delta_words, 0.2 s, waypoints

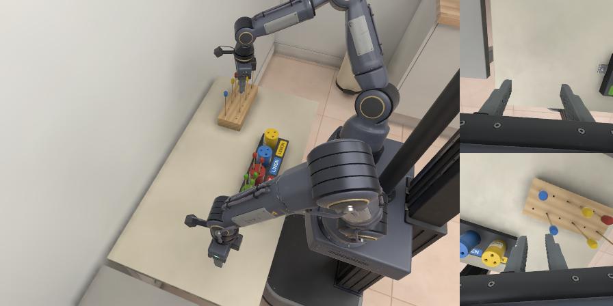R 60 803 911, 0 100 0, -8 0 100, 25. L 2 876 310, 0 100 0, 35 0 94, 70. Base. Camera 1023, 2 80 60, 100 -2 0

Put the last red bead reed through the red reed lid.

R left 8 down 1 away 53 ccw 4 L right 0 B500500500
